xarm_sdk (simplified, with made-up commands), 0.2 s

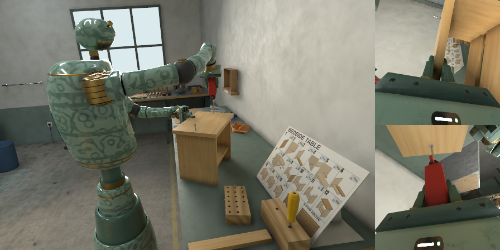R 611 15 1259, 30 39 -87, -82 58 -2, 42. L 472 -3 1091, 18 -98 0, 0 0 -100, 18. Base. Camera 73 -1051 1443, 31 89 -32, 93 -35 -7
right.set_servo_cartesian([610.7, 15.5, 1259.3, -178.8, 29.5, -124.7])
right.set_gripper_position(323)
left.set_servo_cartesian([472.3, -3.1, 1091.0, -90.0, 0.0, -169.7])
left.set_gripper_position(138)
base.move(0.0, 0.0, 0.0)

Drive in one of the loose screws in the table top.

right.set_servo_cartesian([611.2, 14.6, 1259.7, -179.7, 29.6, -127.1])
right.set_gripper_position(242)
left.set_servo_cartesian([471.8, -3.0, 1090.6, -90.0, 0.0, -169.8])
left.set_gripper_position(0)
